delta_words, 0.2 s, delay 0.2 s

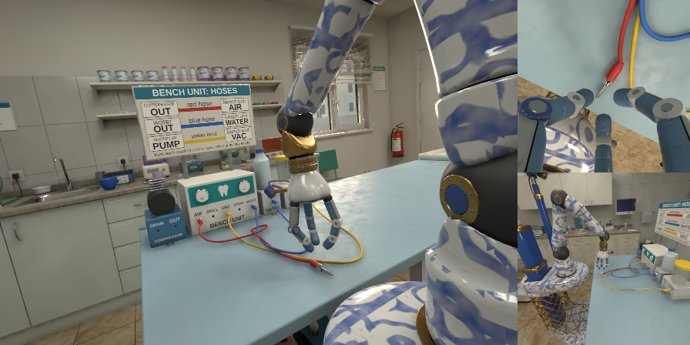R 94 232 468, 7 99 -12, 88 0 48, 24, tips 0 -20 147, 18 10 147, -17 10 147. Base. Camera 299, -2 16 99, 99 12 0

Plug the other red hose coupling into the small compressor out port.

R right 2 down 8 cw 1 open 1t500500499i500500500m500501500
